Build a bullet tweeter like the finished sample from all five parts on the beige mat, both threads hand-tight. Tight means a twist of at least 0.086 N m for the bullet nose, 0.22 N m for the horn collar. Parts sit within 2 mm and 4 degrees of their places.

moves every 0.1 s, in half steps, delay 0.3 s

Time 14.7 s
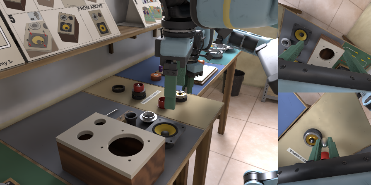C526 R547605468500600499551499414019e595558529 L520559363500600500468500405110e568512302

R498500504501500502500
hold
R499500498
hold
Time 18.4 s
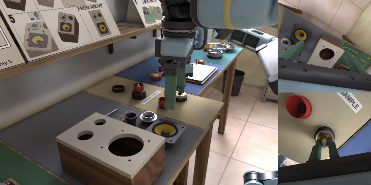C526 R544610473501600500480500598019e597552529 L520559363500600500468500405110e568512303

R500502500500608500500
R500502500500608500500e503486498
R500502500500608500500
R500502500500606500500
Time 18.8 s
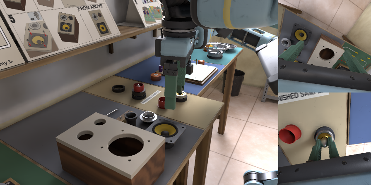C526 R544610473501600500558500582019e598549528 L520559363500600500468500405110e568512303

R500502500500606500500e501484494
R502502499500606500500
R502502499500600500500
R500502500500562500500
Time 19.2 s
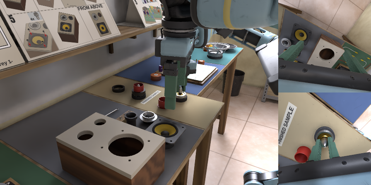C526 R544610473501600499599499514019e599547528 L520559363500600500468500405110e568512303

hold
hold
hold
R499502498500454500515e497504499
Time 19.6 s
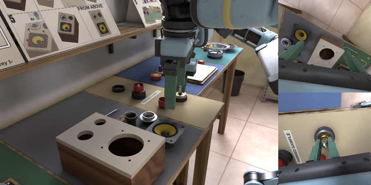C526 R544610473501600500590499457019e599544527 L520559363500600500468500405110e568512303

R499502498500408500508
R500500500500392500500
R500500500500390500500e498514504
R500500500500392500500
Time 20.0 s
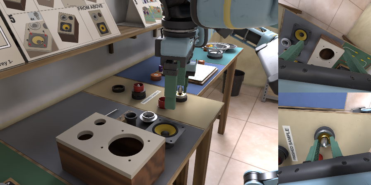C526 R544610473501600499598499479034e599544527 L520559363500600500468500405110e568512303

R500498500501390502500
R500500500500390500500e501510504
R500500500500390500500
R500500500500392500500
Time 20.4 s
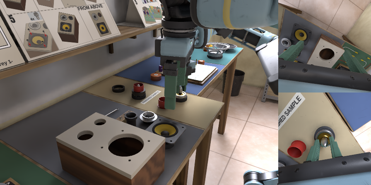C526 R544610473501600500582499558027e598547528 L520559363500600500468500405110e568512303

R500500500500392500500
R498500501500390500500e498508501
R500500500500390500500
R500500500500392500500
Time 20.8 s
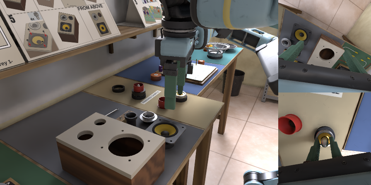C526 R544610473501600500513500599027e598550529 L520559363500600500468500405110e568512303

R500500500500392500500
R500500500500392500500e498510501
R500500500500392500500
R500500500500392500500
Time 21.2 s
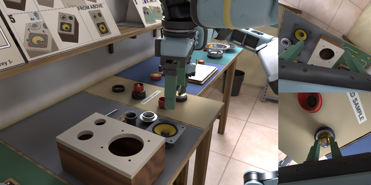C526 R544610473501600500435501576027e597553529 L520559363500600500468500405110e568512303

R500500500499392498500e498510501
R500500500500392500500
R500500500500392500500
R500500500500392500500e501504502
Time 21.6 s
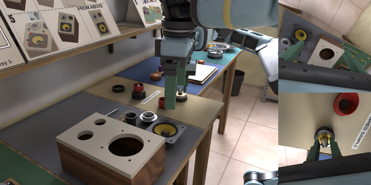C526 R544610473501600500400501503027e597556529 L520559363500600500468500405110e568512303

R500500500500392500500
R500500500500392500500
R500502500500390500500
R500498500500392500500
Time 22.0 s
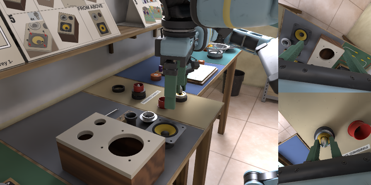C526 R544610473500600500430500429027e597558530 L520559363500600500468500405110e568511302

R500500500500400500500e497506499
R500500500500436500500
hold
hold
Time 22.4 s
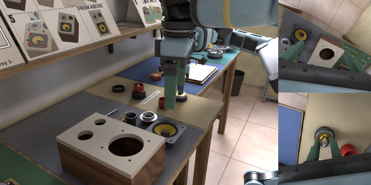C526 R544610473501600499505499400027e597560530 L520559363500600500468500405110e568511302

hold
hold
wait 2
R501500502
hold
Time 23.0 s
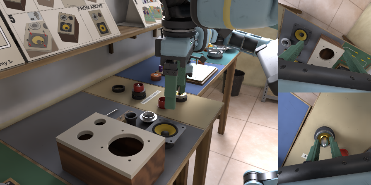C526 R544610473501600499523499403027e597561530 L520559363500600500468500405110e568512303

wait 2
R500500500500546500473
R500500500500592500500e502488499
R500500500500608500500
R500500500500610500500
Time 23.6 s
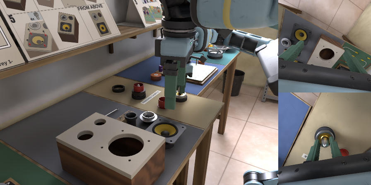C526 R544610473501600499522499403027e597561530 L520559363500600500468500405110e568512303

R500500500500610500500e503488501
R500500500500610500500
R501500502500610500500
R501502502500610500500
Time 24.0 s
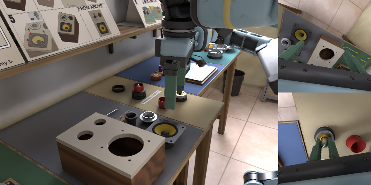C526 R544610473501600500450500414019e597559530 L520559363500600500468500405110e568512303

R501502502500610500500e502488499
R502502499500610500500
R502502499500610500500
R502502499499608498500e504486499
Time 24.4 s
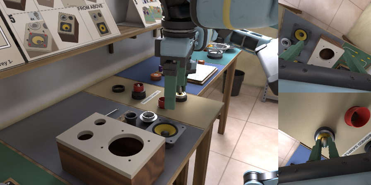C526 R544610473501600500402501480018e597557530 L520559363500600500468500405110e568512303

R503502501499608498500
R503502501500610500500
R502502499500610500500
R502502499500610500500e499488496
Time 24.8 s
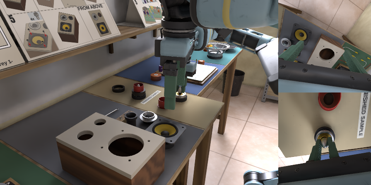C526 R544610473501600500419501559018e597554529 L520559363500600500468500405110e568512303

R503502498500608500500
R503502498499610498500e503484498
R503502498499608498500
R502502499500608500500
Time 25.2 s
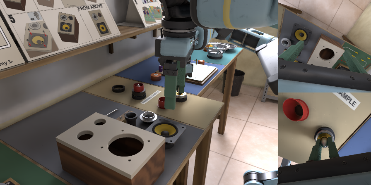C526 R544610474500600500489500599018e598552529 L520559363500600500468500405110e568512303

R502502499500610500500e502484496
R501502497499610498500
R501502497499610498500
R501502497500610500500
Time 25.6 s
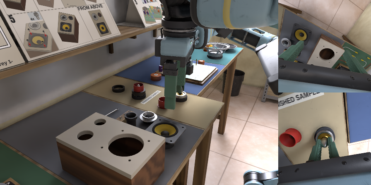C526 R544610474500600500566500575018e598549529 L520559363500600500468500405110e568512303

R501502497500608500500e503478493
R501502497499602498500
R501502497500564500500
hold
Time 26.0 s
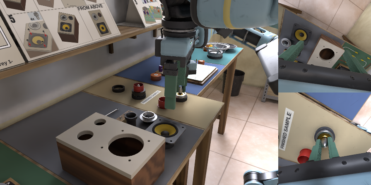C526 R544610474501600500600499501018e599546528 L520559363500600500468500405110e568512303

hold
hold
R499500498500454500514
R499500498500406500509
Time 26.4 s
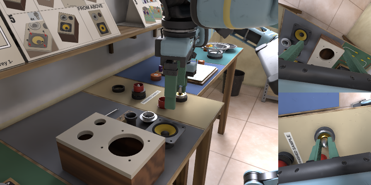C526 R544610474501600500589499454018e599543527 L520559363500600500468500405110e568512303

R500500500498390501500
R501500502500390500500e499516506
R500502500500390500500
R499500498500390500500
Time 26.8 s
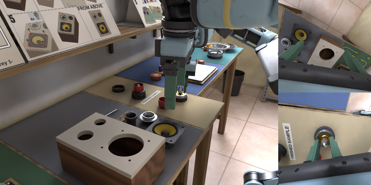C526 R544610473501600500599499486027e599545527 L520559363500600500468500405110e568512303

R498500501500392500500e501510504
R498500501500392500500
R501500502500390500500
R500500500500392500500
